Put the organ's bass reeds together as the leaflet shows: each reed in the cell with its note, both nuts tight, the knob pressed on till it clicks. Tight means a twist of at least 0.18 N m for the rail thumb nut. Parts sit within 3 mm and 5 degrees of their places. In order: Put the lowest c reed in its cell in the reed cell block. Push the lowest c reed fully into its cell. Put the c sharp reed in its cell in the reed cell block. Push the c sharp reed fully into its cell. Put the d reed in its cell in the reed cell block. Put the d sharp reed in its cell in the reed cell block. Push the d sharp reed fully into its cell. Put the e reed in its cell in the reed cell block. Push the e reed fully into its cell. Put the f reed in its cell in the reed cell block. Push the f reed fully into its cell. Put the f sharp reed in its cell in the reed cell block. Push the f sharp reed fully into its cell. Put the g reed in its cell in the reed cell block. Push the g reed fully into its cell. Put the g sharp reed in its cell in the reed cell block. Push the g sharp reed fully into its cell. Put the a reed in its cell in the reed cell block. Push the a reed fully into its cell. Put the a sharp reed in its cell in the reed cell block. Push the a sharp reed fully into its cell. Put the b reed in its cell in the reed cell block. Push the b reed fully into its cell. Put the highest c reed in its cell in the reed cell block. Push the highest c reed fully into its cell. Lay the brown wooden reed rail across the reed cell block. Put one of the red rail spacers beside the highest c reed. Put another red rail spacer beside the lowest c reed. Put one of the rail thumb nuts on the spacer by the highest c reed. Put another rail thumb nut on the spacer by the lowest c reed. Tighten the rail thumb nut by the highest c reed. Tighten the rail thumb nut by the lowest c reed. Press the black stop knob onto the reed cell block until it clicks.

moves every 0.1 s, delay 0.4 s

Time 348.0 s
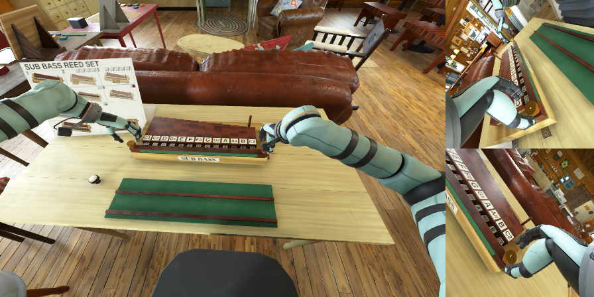C552 R538605334500600500480500598042t512512604i520567605m505567605e610577280 L417606341500600500402500478043t513488605i520433605m505433605e378550268

R501499500500467500500 L501498498501457500500
R500503500500478500500 L501501500501472500500
R501507499 L500506500501489500500
R501508499 L500508499
R500507498500500500500 L501506499501500500500
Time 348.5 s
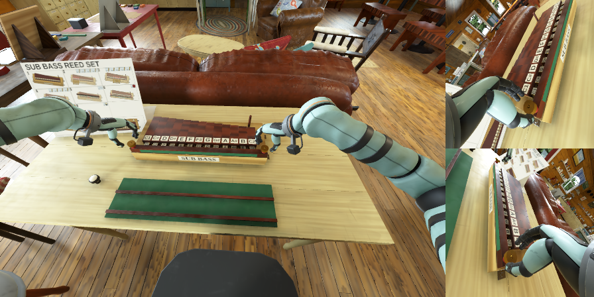C552 R539605334500600500426500567038t513514604i520565605m505565605e614577277 L417606340499600499450499413039t513486604i520434605m505435605e374540258

R500505498 L501505499
R501503499 L500503499
L500501499
hold
hold
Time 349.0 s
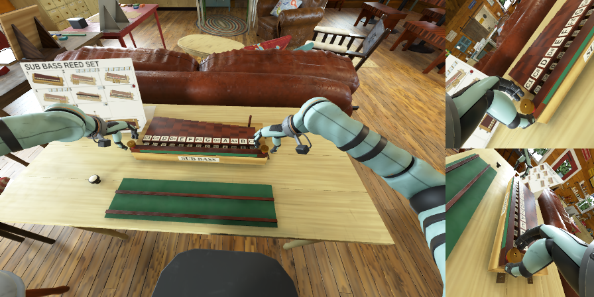C552 R539609334500600500414500551039t513513604i520565605m505565605e613579276 L417609340500600500474500404040t513487604i520434605m505435605e374540258

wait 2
Rt500504500i500496500m500496500 Lt500495500i500504500m500504500
R500499499t500510500i500490500m500490500 Lt500490500i500510500m500510500
Rt500512500i500488500m500488500 Lt500488500i500512500m500512500
Rt500502500i500499500m500499500 Lt500496500i500504500m500503500
Rt501512497i499495499m500495498 Lt501489497i499504499m500504498
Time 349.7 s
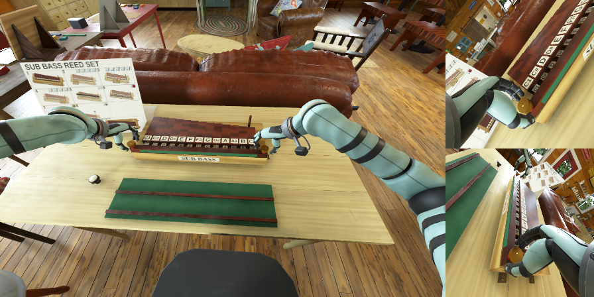C552 R539610334500600500414500551039t513513604i520565605m505565605e613580276 L417611340500600500474500404040t513487604i520434605m505435605e374541258

Rt503525490i499490496m499489494 Lt502476491i498510497m499509496
Rt504535483i498483493m499483492 Lt504465483i498517494m499515493
Ri498485495 Lt504467484
Rt504533484i498485495m499482493 Lt504466483i498519493m500515493
hold
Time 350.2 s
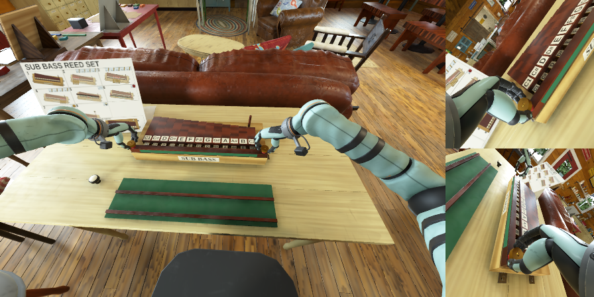C552 R539611334500600500414500551021t513523604i519556605m505557605e612580276 L417611340500600500474500404022t513478604i520443605m505444604e374541259

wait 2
R501498501500513500500 L502498499500514500500
R501498501500526500500 L502498500499528500500
R501498501500530500500 L502498500500532500500
R500498501501531500500e495504502 L503498499500531500500
R501498502501532500500t510532485i497489496 L504498499500520500500t497467483i497520492m500513494
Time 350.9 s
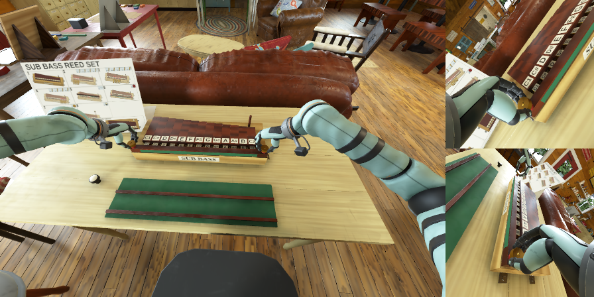C552 R539611334500600500415500553017t512524604i520552604m504556605e613580276 L417611340499600500471500404018t514476604i521443605m506446604e374541259

R502498502501530500500t513531486i497491496m501484492
R503498502501519500500t515529488i497493497m501484493 Lt493467483i497519493
R503498502t515527489i497494497m501485493
Rt516526490i497494498m500485494
Rt517526490
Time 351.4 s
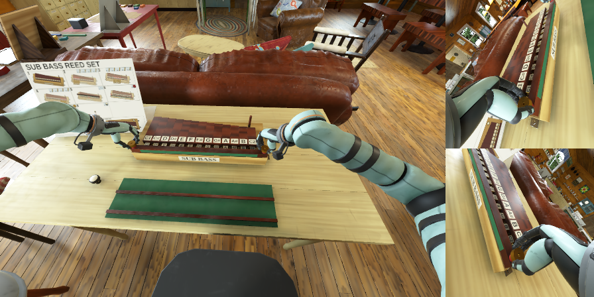C552 R538611334500600499452501588016t504525603i521550604m503556605e612581276 L417611341499600500432499427017t521475604i520444605m505447604e375544261

Rt513520494i498495499m500489496 L502498499500502500500t492466483i499518493m499513494
Rt504507499i499498499m501496499 L502498499500509500500
Rt499500500i500500499m501500500 L502498499500516500500
Rt499499500i500501500m500501500 L501498500500519500500t491467483i498517494
Ri500503500m500502500 L501498500500519500500
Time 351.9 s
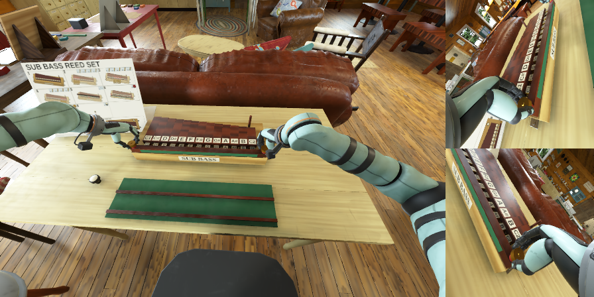C552 R538611335500600500466500594017t505524603i521551604m504557605e611582277 L417611341499600500431499428017t520475604i519444605m506447604e375544261

Rt500499499i500502500m500503500 L501497499500512500500
Rt502494500i500505500m500506500 L501498499500505500500t488467484
Rt506491500i500510501m500506500
Rt507494501i499508501m500503500 Lt487468484i497516494m501512495
Rt506498501
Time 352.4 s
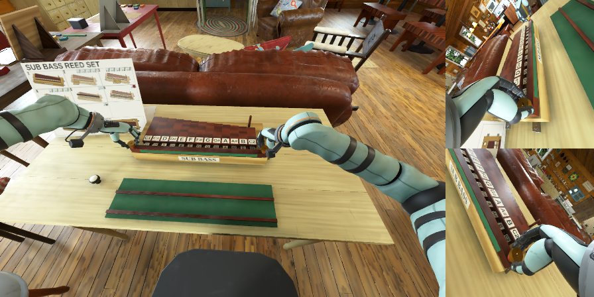C552 R538611335500600500467500594022t504521604i521553604m505558605e611581277 L417611340500600500415500448016t521475604i521445605m504447604e376548263

Lt486469484m501511495
L501498500t486470485i498515495
Rt501501500 Lt485470485m500511495
R501500499
Rt501500500i500501500 Li499515495
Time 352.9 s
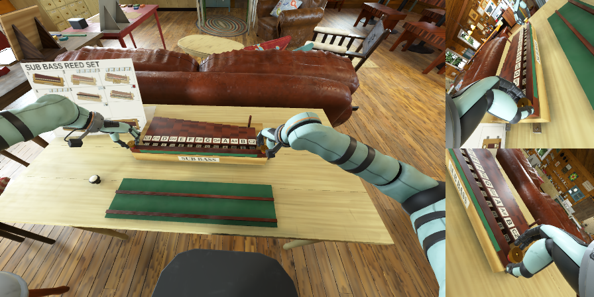C552 R538611335500600500467500594036t511514604i521563605m505564605e610581277 L417611340500600500413500451017t520475604i520445605m505447604e376548264

L501498500
hold
Lt496485495i499507498m500506498
Lt501500500i499500500m500501500
Lt500501500i499499500m500499500
R500498499 Lt498501500i499498500m500498500
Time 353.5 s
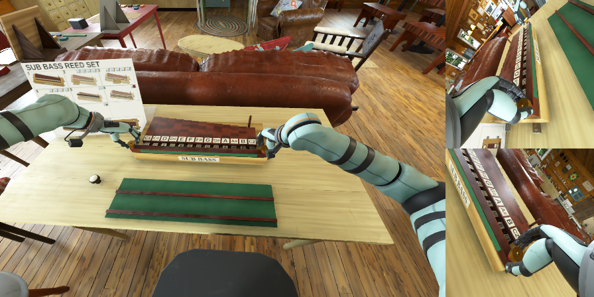C552 R539611335500600500467500594036t512515604i520563605m505564605e610582277 L417611340500600500413500451017t519475604i521445605m505446604e376548264

Lt497501500i500498500m500497500
Lt498502500i500497500m500497500
Lt495508500i500493500m500492500
Lt492509500i500494500
Lt493507500i500497500
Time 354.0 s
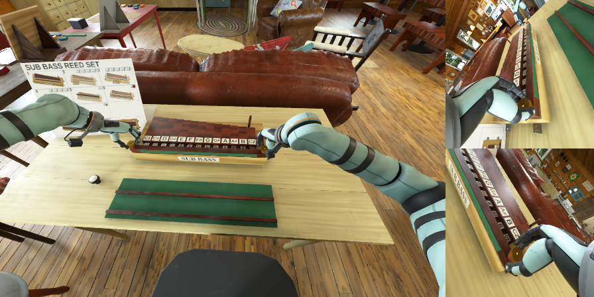C552 R538611335500600500467500594036t513515604i520564605m505564605e610582277 L417611340500600500413500452022t521478604i520443605m505444605e376548264

Lt496502500
R501499498500490500500 L500498499500491500500t499499500
R501499498500471500500 L500498499500476500500
R501498498500458500500e507496495 L501498498500467501500
R502498499500455500500 L501498498501464501500
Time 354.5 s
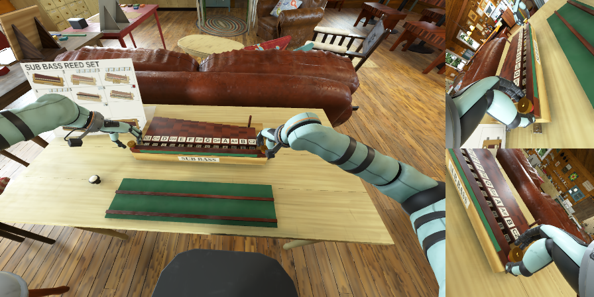C552 R538611335500600500467500594036t513515604i520564605m505564605e610582277 L417611340500600500412500452038t514487604i520437605m505436605e376548264

R501498500500465501500 L501498498501463500500
R500498500500483502500 L501498498500463499500
L500498499501472500500t499500500
L500497500501487500500
hold
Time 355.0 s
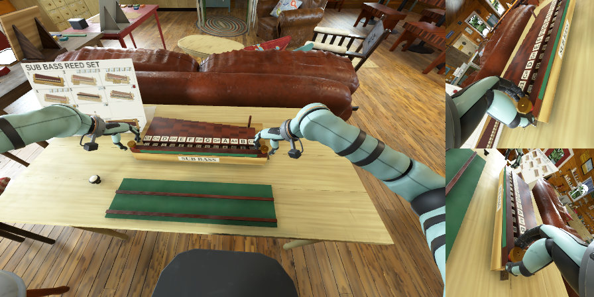C552 R539611335501600500419501558036t513515604i520564605m505564605e613580276 L417611340499600499448499415036t513485604i520437605m505436605e374542260

L500498499500499500500
Rt500506500i500495500m500494500 Lt500495500i500505500m500504500
Rt500511500i500489500m500489500 Lt500489500i500511500m500510500
Rt500505500i499498500m500498500 Lt500489500m500511500
Rt501517496i499492498m500493497 Lt501492498i499503499m500503499
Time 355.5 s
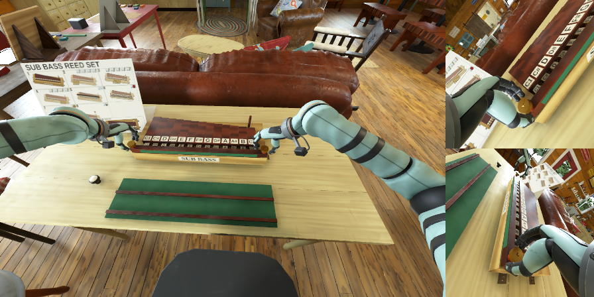C552 R538611335500600500414500551036t513515604i520564605m505564605e613579276 L417611340500600500478500402036t513485604i520437605m505436605e374541259

Rt503528489i498488496m500488494 Lt502480493i498508497m500506497
Rt504535483i498483494m499484493 Lt504468485i498515494m500512494
Ri498486495 Lt505466484i498518494m499514494
Rt504534483i498485495m499483493 L501498500t505466484i498519493m499515494
Li497520493
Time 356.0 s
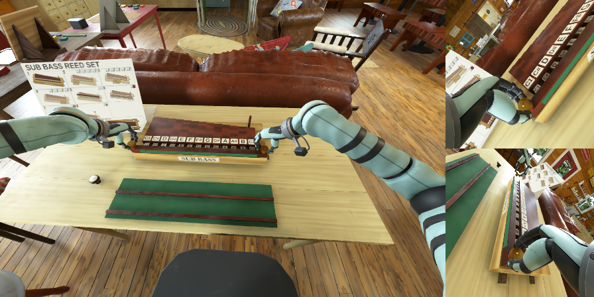C552 R538611335500600500414500551020t513523604i520555604m505556604e613579276 L417611340500600500479499402021t512478604i520444605m505444604e374541259

Lt505466483
Lm500513494
hold
Rt503533484i498487495m500484493
R500498500500507500500t503532485i498488495m500485493 L501499499500508500500t505468485i497518493m500511495
R500498500500521499500t503531486m500485494 L501499499500521500500t505469485i497517493
R500498500500530499500t503530486i498489496m499486494e500503500 L501499499500530500500t504470486i497517494m500510496
R500498500501533500500 L502499499500533500500
